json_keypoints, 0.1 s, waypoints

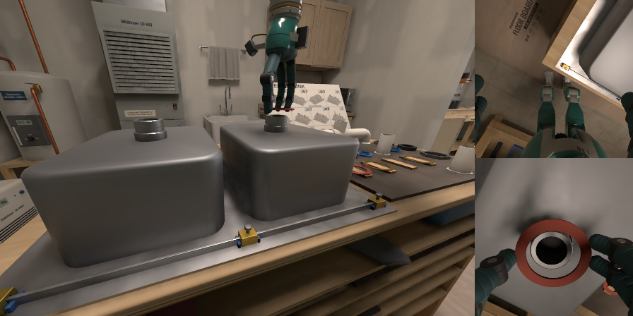R 370 -394 185, 1 0 -100, 18 -98 0, 69, tips 0 -45 146, 12 41 147, -12 42 147. L 468 71 349, 0 0 -100, 0 -100 0, 126, tips 0 75 145, 12 -74 147, -12 -74 147. Base. Head -46 20. Camera 172 -67 196, 65 -67 -34, -72 -70 0
{"right": {"points": [368.5, -394.6, 304.9, 361.7, -350.8, 184.9, 378.1, -438.0, 184.9], "thumb": [0.0, -44.5, 145.6], "index": [11.5, 41.1, 146.7], "middle": [-11.5, 41.7, 146.7]}, "left": {"points": [468.3, 71.9, 469.1, 468.3, -1.6, 349.3, 468.1, 144.5, 348.8], "thumb": [0.0, 75.1, 145.4], "index": [11.5, -74.0, 146.6], "middle": [-11.5, -74.0, 146.6]}, "base": [0.0, 0.0, 0.000], "head": [-0.800, 0.349]}

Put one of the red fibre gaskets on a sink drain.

{"right": {"points": [368.0, -391.8, 300.1, 361.2, -351.6, 179.5, 376.8, -435.3, 180.7], "thumb": [0.0, -42.4, 145.5], "index": [11.5, 40.1, 146.3], "middle": [-11.5, 38.7, 146.6]}, "left": {"points": [468.3, 71.4, 468.5, 468.3, -1.7, 348.5, 468.3, 144.4, 348.4]}, "base": [0.0, 0.1, 0.000], "head": [-0.794, 0.345]}
